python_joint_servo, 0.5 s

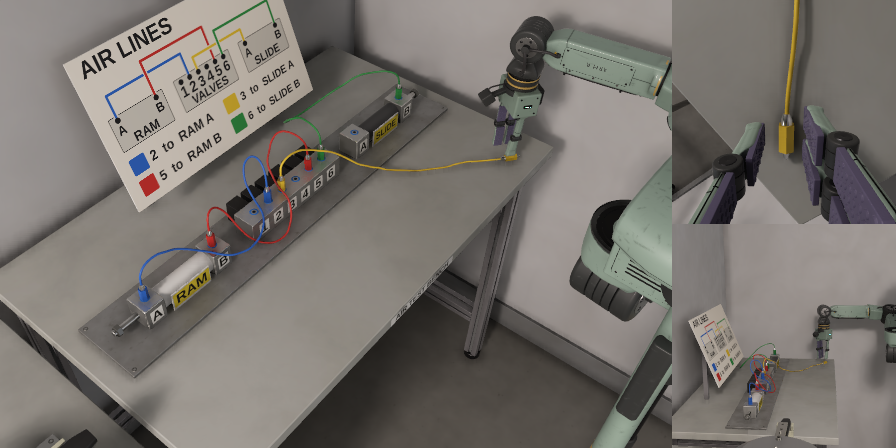R joints 94 109 -82 107 -68 91 -42, 596 -274 873, 0 4 -100, 84 -54 -2, 28. Torso joints 557. Base. Camera 43 858 1879, 47 -51 -72, -73 -68 0
arm.servo_j([1.633, 1.895, -1.434, 1.860, -1.187, 1.595, -0.741])
arm.gripper.move(0.028)
torso.move(0.557)
base.move(0.000, 0.000, 0.000)

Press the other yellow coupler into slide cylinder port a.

arm.servo_j([1.631, 1.891, -1.434, 1.870, -1.226, 1.609, -0.727])
